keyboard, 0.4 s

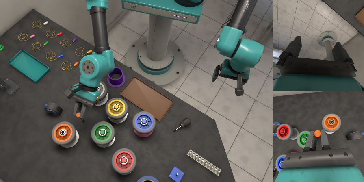R -207 832 298, -32 64 -70, -91 0 42, 17. L 381 834 444, 0 100 0, -97 0 26, 94. Camera 1032, 1 91 42, 100 -1 0

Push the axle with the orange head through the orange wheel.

R> a69 f4 s31 k1 x6
